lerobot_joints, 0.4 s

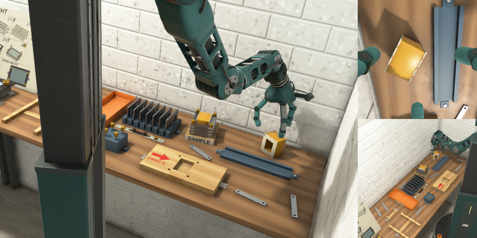R joints -49 30 64 -20 -58 -162, 459 359 118, 7 -14 -99, -84 -55 1, 102, tips 0 -59 153, 51 29 153, -51 29 153. Torso joints 811. Base. Camera 88 -767 794, 3 85 -52, 100 2 9
{"j1.pos": -49.2, "j2.pos": 29.8, "j3.pos": 63.7, "j4.pos": -19.7, "j5.pos": -58.1, "j6.pos": -162.3, "grip.pos": 69, "thumb_x.pos": 0.0, "thumb_y.pos": -59.4, "thumb_z.pos": 153.0, "index_x.pos": 51.0, "index_y.pos": 29.5, "index_z.pos": 152.7, "middle_x.pos": -51.0, "middle_y.pos": 29.5, "middle_z.pos": 152.7, "t1.pos": 811.2, "forward.pos": 0.0, "left.pos": 0.0, "turn_left.pos": 0.0}

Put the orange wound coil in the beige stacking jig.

{"j1.pos": -49.6, "j2.pos": 30.3, "j3.pos": 60.8, "j4.pos": -20.5, "j5.pos": -55.0, "j6.pos": -161.6, "grip.pos": 69, "thumb_x.pos": 0.0, "thumb_y.pos": -59.3, "thumb_z.pos": 153.0, "index_x.pos": 51.1, "index_y.pos": 30.0, "index_z.pos": 152.6, "middle_x.pos": -51.1, "middle_y.pos": 30.0, "middle_z.pos": 152.6, "t1.pos": 811.1, "forward.pos": 0.2, "left.pos": 0.0, "turn_left.pos": 0.0}
